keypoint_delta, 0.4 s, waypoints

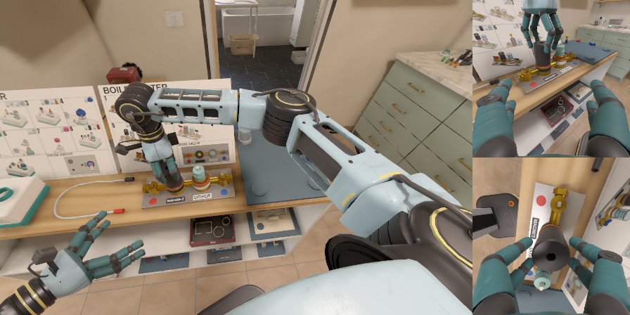R -202 431 331, 0 100 0, -36 0 93, 53, tips 19 -35 130, 19 34 131, -19 34 131, -19 -35 131. L -278 449 148, 50 31 81, 85 0 -52, 112, tips 19 66 131, 19 -66 131, -19 -66 131, -19 66 131. Base. Head -27 49. Camera 548, 0 75 66, 100 0 0

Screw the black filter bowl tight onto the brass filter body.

R500500500546500545452501456t500500500i500500500m500500500r500500499 L500500500500500500500500500 B500500500
